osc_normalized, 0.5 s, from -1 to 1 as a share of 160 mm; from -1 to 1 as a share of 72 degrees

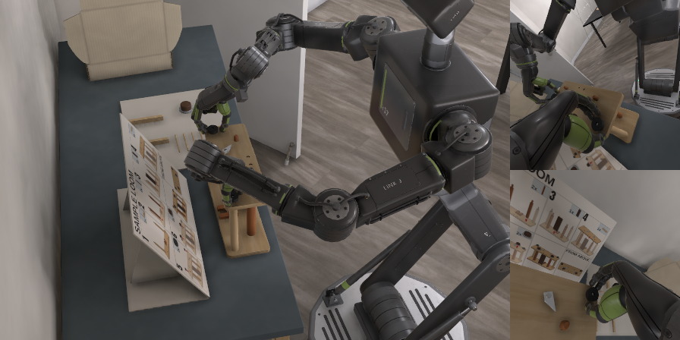R 485 -248 202, -1 1 -100, 94 -34 -1, 30, tips 14 24 124, 24 69 125, 6 69 125, -10 40 62, -22 41 55. L 499 9 203, 1 0 -100, 64 77 1, 30, tips 15 -24 124, 24 -69 125, 5 -69 125, -10 -41 60, -22 -40 54. Base. Camera 779 1195 1410, -20 -71 -68, -96 28 0

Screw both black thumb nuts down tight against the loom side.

[-0.006, 0.000, -0.001, -0.002, -0.004, 0.574, 0.36, 0.000, 0.000, 0.000, 0.000, 0.000, 0.000, 0.000, 0.000, 0.000, 0.000, -0.002, 0.017, 0.006, -0.004, 0.016, -0.007, -0.009, 0.003, -0.007, 0.001, 0.534, 0.36, 0.000, 0.000, 0.000, 0.000, 0.000, 0.000, 0.000, 0.000, 0.000, 0.000, 0.001, 0.028, 0.000, 0.008, 0.029, 0.000, 0.000, 0.000]
